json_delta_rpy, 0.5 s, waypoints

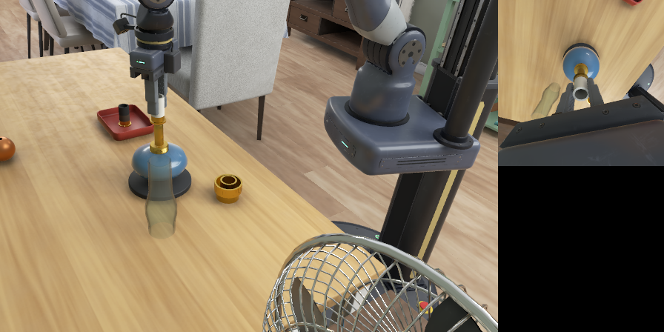R 614 108 950, 0 0 -100, -49 -87 0, 26. Base. Camera 647 926 1346, -23 -81 -55, -97 22 8

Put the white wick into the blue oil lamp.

{"arm": {"position": {"x": -0.4, "y": -0.1, "z": -11.2}, "grip": 0.20}}
